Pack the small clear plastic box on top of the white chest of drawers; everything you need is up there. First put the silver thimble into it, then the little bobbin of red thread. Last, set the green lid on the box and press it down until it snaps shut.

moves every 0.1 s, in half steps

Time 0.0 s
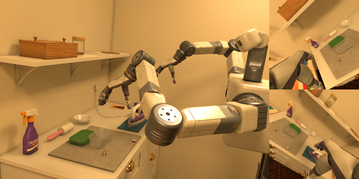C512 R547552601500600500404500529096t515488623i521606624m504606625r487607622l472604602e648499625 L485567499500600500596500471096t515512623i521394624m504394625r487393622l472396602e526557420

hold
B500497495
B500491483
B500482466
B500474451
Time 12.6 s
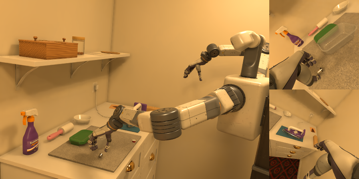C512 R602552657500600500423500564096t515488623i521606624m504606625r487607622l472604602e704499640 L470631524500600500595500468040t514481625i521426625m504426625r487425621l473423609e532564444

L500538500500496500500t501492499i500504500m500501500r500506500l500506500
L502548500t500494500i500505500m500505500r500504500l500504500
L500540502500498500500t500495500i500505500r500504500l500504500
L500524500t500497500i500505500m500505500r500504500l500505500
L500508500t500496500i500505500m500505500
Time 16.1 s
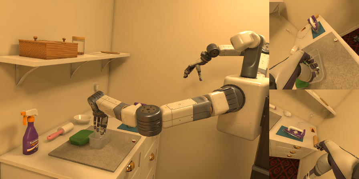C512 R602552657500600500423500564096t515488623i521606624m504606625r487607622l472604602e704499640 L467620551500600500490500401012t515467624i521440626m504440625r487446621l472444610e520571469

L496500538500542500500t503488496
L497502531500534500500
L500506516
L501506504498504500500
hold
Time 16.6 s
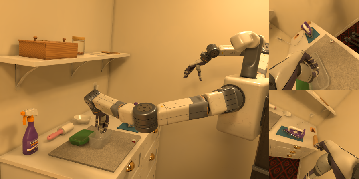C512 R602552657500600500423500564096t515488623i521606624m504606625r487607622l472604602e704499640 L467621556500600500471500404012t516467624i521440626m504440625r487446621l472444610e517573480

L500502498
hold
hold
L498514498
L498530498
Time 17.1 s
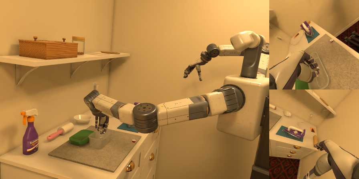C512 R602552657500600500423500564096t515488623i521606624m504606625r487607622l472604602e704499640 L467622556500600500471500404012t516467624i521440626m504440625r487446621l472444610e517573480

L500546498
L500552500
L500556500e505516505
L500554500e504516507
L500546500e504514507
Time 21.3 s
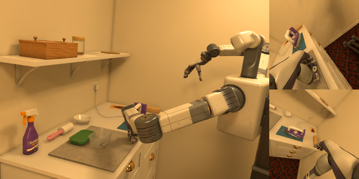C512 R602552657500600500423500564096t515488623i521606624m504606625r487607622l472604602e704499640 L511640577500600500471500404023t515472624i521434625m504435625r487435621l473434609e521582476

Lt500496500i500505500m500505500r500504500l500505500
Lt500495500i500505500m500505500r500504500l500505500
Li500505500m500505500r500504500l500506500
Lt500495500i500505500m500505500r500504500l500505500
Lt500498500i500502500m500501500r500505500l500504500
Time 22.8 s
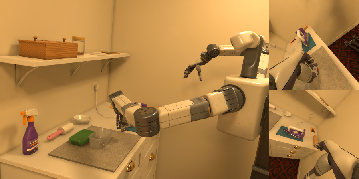C512 R602552657500600500423500564096t515488623i521606624m504606625r487607622l472604602e704499640 L492622571500600500471500404012t515468624i521440625m504441625r487446621l473445609e518575476

L402486473
L402490473
L412494475
L430498479
L451502484
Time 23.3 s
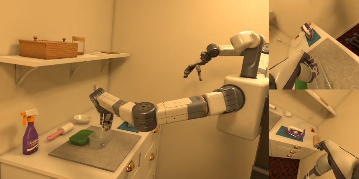C512 R602552657500600500423500564096t515488623i521606624m504606625r487607622l472604602e704499640 L471620565501600500471501404012t515468625i521440625m504441625r487446621l473445609e516573484

L478506493
L496506499
hold
hold
L500516500
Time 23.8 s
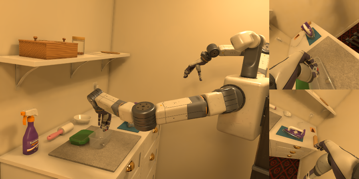C512 R602552657500600500423500564096t515488623i521606624m504606625r487607622l472604602e704499640 L469621565500600500471500404012t515468625i521440625m504441625r487446621l473445609e516573486

L500532502t500487496i500507498m501504498
L502546502
L500550500
L500556498
L500554500500500502500
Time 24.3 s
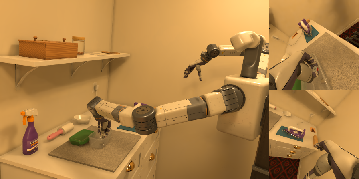C512 R602552657500600500423500564096t515488623i521606624m504606625r487607622l472604602e704499640 L469633565501600500472500404013t515468624i521440626m505440626r487446621l473445609e517578487

L502546500
L500534500t500491497i499506498m500504498
L500518500t500497499i500502499m500501499
Lt500501500i500499500m500499500r500499500l500499500
Lt500503500i500496500m500497500r500496500l500496500
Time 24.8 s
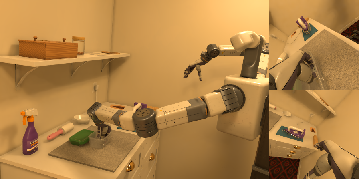C512 R602552657500600500423500564096t515488623i521606624m504606625r487607622l472604602e704499640 L469639565500600500471500404015t515469624i521439626m504439626r487446621l473444609e518581488

Lt500503500i500496500m500496500
Lr500497500l500497500
Lt500501500r500492500l500493500
Ll500493500
Ll500494500
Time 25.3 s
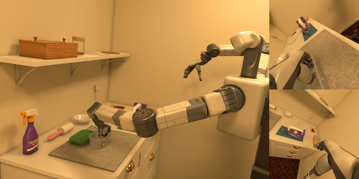C512 R602552657500600500423500564096t515488623i521606624m504606625r487607622l472604602e704499640 L469639565500600500471500404021t515472624i521436626m504436625r487437621l473436609e518581488

Lt500499500l500497500
hold
hold
L500480500t500502500i500498500m500497500r500497500l500497500e495486495
L500460500e493476489
L498440500
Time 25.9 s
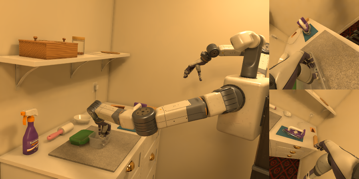C512 R602552657500600500423500564096t515488623i521606624m504606625r487607622l472604602e704499640 L469636565500600500471500404022t515472624i521435626m504434625r487434621l473432609e517578487

L500434500
L500432500
L500440500
L500464500
L500486500
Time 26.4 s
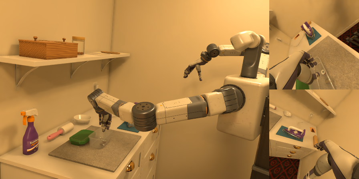C512 R602552657500600500423500564096t515488623i521606624m504606625r487607622l472604602e704499640 L469621565500600500472500404025t515473624i521434626m504433625r487432621l473431609e516573485

hold
hold
Lt500502501i500496500
Lt500516502i500480500m499489501r500496501l500499500
Lt500538498i500462495m499468498r500482501l498489500
Lt500553487i500448485m500451490r500461496l496469494
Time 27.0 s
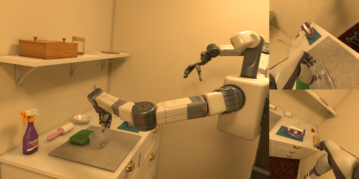C512 R602552657500600500423500564096t515488623i521606624m504606625r487607622l472604602e704499640 L469620565500600500472500404056t514489626i521414626m504421626r487427622l472428610e516573485

Lt498545483i500456482m500450483r500447485l497458486
Lt500528483l498461479
Lt501511491i500490493r501478489l500478484
Lt502505495m500495496r500489493l502490490
Lt501502498r500494496l501493492
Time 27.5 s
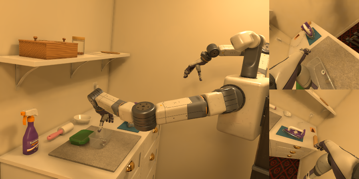C512 R602552657500600500423500564096t515488623i521606624m504606625r487607622l472604602e704499640 L469621565500600500471500404096t515535607i521371607m504371609r488373607l469380589e516573485

L494500501500492500500t500493507i500512510m500512510r500511509l503509508
L482500504500476500500t500488509m500512510r500512510l502509509
L471500507500464500500t500488509i500513510m500512510r500512509l502510509
L467498507500460500500t500491505i500512507m500512507r500511507l500505504
L467498507500458500500t500495503i500506504m500506504r500505503l500505503
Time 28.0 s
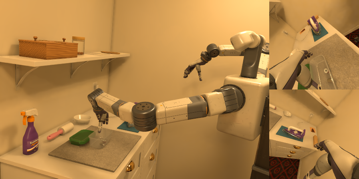C512 R602552657500600500423500564096t515488623i521606624m504606625r487607622l472604602e704499640 L465621566500600500492500400096t515524617i521385619m504384621r488384617l472388597e516573484

L467498507500458500500t500497502i500506503m500506503r500505503l500505504
L469500507500460500500t500497502r500503501
L467500507500460500500t500495503e498490500
L467500507500460502500t500499500i500502501m500502501r500501501e496488501
L467498507500460502500t500497500i500504502m500503501
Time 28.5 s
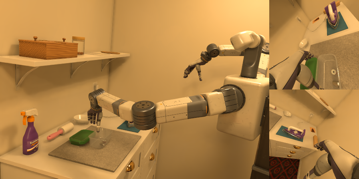C512 R602552657500600500423500564096t515488623i521606624m504606625r487607622l472604602e704499640 L456620568500600500527500404096t515517620i521391622m504391624r488390620l472393600e516571484

L469498507500460500500t500499500i500498499m501500500
L469498507500458500500t500494502i500500499m500501500
L467500507500458500500t500490503i500501500m500501500
L467500509500460500500t500488503i499504501m500503500
L467500509500460500500
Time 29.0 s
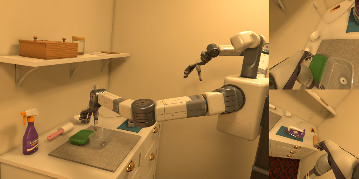C512 R602552657500600500423500564096t515488623i521606624m504606625r487607622l472604602e704499640 L448620569501600500559500419096t515508623i521394623m504393624r488390620l472393601e515570488

L467500507500458502500t500508499i500497500m500498500
L469500507500458502500t500507499i500496499m500498500
L469500507500460500500t500499500i500502501m500499500
L467500507498460500500t500503499i500500499m500498500
L467500509498460500500i500499500
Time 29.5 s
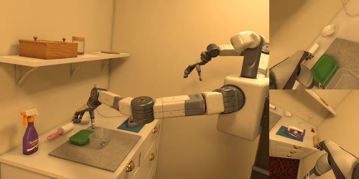C512 R602552657500600500423500564096t515488623i521606624m504606625r487607622l472604602e704499640 L441620571501600500581500441096t515509623i521393623m504392624r488390620l472393601e514569495

L467502509500458500500
L469506507500458500500
L477508505500468500500
L488508503500484502500
hold
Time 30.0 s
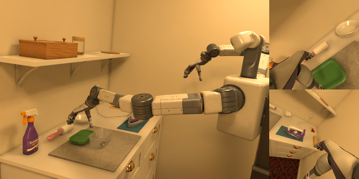C512 R602552657500600500423500564096t515488623i521606624m504606625r487607622l472604602e704499640 L434621573500600500596500470096t515515622i521391623m504390624r488390620l472393601e515568505

hold
L500500500500500500500
hold
hold
L502518500e500502500
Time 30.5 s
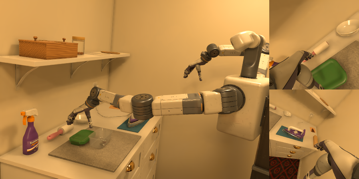C512 R602552657500600500423500564096t515488623i521606624m504606625r487607622l472604602e704499640 L434622573500600500596500471096t515515622i521391623m504390624r488390620l472393601e515569505

L506536499e500508500
L508544498
L508540498
L510534498
L511528495
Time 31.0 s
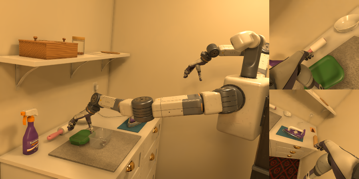C512 R602552657500600500423500564096t515488623i521606624m504606625r487607622l472604602e704499640 L435631572500600500596500471096t515515622i521391623m504390624r488390620l472393601e515572505

L511524495
L511526495
L507526496
L504524499498498500500
L502516500
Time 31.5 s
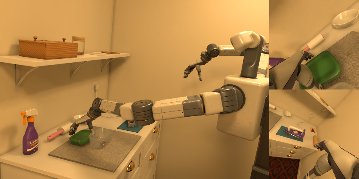C512 R602552657500600500423500564096t515488623i521606624m504606625r487607622l472604602e704499640 L437637571500600500596500471096t515515622i521391623m504390624r488390620l472393601e516575503

hold
hold
Lt500494502i500506502m500507501r500507501l500505503
Lt500488503i500512503m500513502r500513501l500509505
Li500511502m500512501r500511501
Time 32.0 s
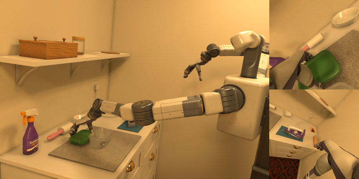C512 R602552657500600500423500564096t515488623i521606624m504606625r487607622l472604602e704499640 L438638571500600500596500471096t515509623i521398625m504399625r488399621l472399604e516575503

Lt500499500i500504501m500506500r500507501l500505503
Lt500499500i500503501m500499500r500502501l500503502
Lt500486503i500508502m500502500r500502501
Lt500472504i500514503m500505501r500502500
Lt500470503i500515502m500507500
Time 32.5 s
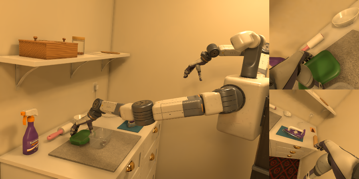C512 R602552657500600500423500564096t515488623i521606624m504606625r487607622l472604602e704499640 L438638571500600500596500471094t516509624i521400625m504400625r488400621l472404606e516575503

Lt500468504i500521501m500513500l500503501
Lt500468504r500505501l500505502
hold
Li500518501m500511500
hold
hold
